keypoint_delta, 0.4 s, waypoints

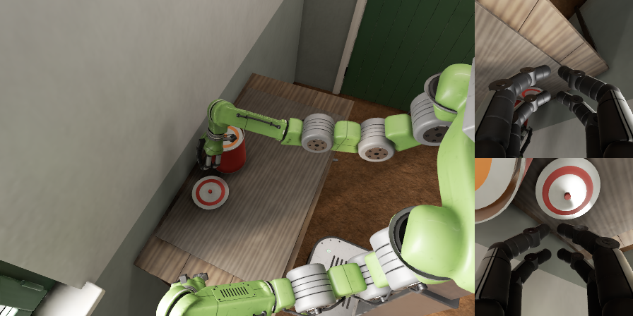R -180 983 609, -33 93 -15, 42 0 -91, 7, tips 19 -11 147, 18 12 146, -18 12 146, -18 -12 146. L -184 923 168, -10 93 36, -96 0 -27, 8, tips 18 12 146, 18 -12 147, -18 -11 146, -18 11 146. Base. Camera 1167, -5 84 54, 100 6 0

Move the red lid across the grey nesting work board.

R485612448499500528488501515i500500500m500500500r500500500 L500500500496500499505500502t500500500i500499500m500500500r500500500 B500500500
